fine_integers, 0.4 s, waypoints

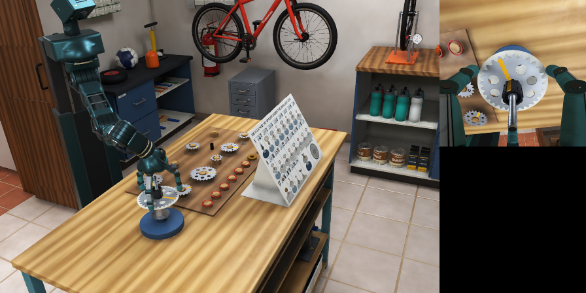R 677 -3 133, 1 1 -100, -20 -98 -1, 130, tips 0 -74 153, 63 36 153, -63 36 153. Base. Camera 1751 -420 849, -76 47 -45, 56 83 -7
67657,-263,13341,-31200,3164,-71,12992,0,-7384,15258,6320,3649,15313,-6318,3648,15281,0,0,0

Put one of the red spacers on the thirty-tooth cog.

67734,-222,17085,-31250,3169,42,10877,0,-6018,15240,5408,3142,15213,-5294,3034,15181,1,0,0
